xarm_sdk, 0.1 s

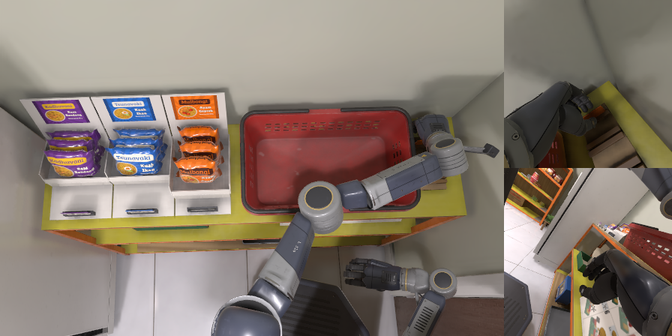R 247 -55 727, -4 50 -87, -7 86 50, 17, tips 15 31 124, 21 63 125, 4 64 125, -12 64 121, -27 66 110. L 641 -170 888, 2 -13 -99, -99 -16 0, 18, tips 15 -30 124, 21 -64 125, 4 -64 125, -13 -64 121, -28 -66 109. Base. Camera 149 215 2061, 26 5 -96, 21 -98 0
right.set_servo_cartesian([246.6, -55.4, 726.6, 150.1, 0.1, -175.7])
right.set_gripper_position(154)
right.move_thumb(15.1, 30.8, 123.9)
right.move_index(20.9, 62.8, 124.9)
right.move_middle(3.9, 63.5, 125.1)
right.move_ring(-12.4, 63.8, 121.4)
right.move_little(-27.3, 66.2, 109.6)
left.set_servo_cartesian([640.6, -169.9, 888.4, 179.8, -7.8, -80.7])
left.set_gripper_position(160)
left.move_thumb(14.7, -30.5, 124.3)
left.move_index(20.9, -63.6, 125.2)
left.move_middle(4.4, -63.5, 125.4)
left.move_ring(-12.8, -63.9, 121.3)
left.move_little(-27.7, -66.2, 109.1)
base.move(0.0, 0.0, 0.0)

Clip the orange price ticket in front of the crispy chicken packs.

right.set_servo_cartesian([246.6, -55.3, 726.6, 150.1, 0.2, -175.7])
right.set_gripper_position(151)
right.move_thumb(15.0, 30.7, 123.9)
right.move_middle(4.0, 63.0, 125.1)
right.move_ring(-12.4, 64.4, 121.6)
right.move_little(-27.2, 66.3, 109.6)
left.set_gripper_position(77)
left.move_thumb(14.7, -35.4, 124.3)
left.move_index(20.9, -59.7, 125.2)
left.move_middle(4.4, -58.6, 125.4)
left.move_ring(-12.8, -60.0, 121.3)
left.move_little(-27.7, -61.3, 109.1)
base.move(0.0, -0.1, 0.0)
